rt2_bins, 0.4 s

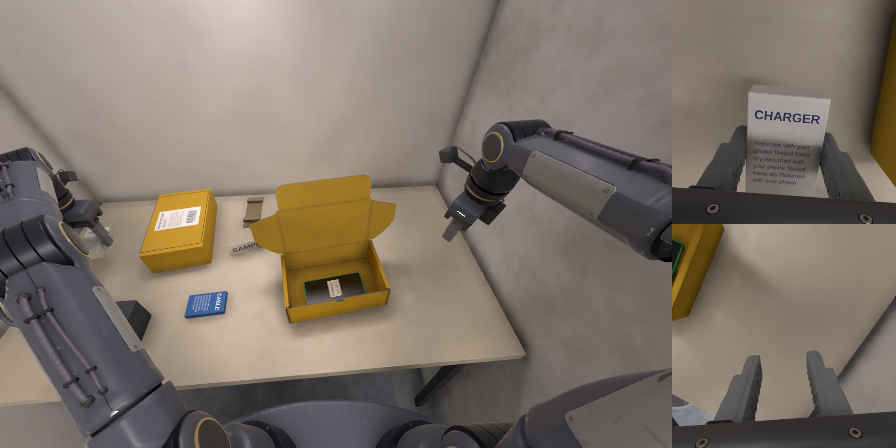R 449 -251 201, 17 4 -98, 68 -73 9, 36. L 504 616 93, 0 0 -100, 15 -99 0, 54. Base. Head 0 46. Camera 53 1 629, 69 0 -72, 0 -100 0

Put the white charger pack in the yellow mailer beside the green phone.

0 128 128 128 128 128 128 172 105 64 152 128 128 130 140 128 128 128 128 128
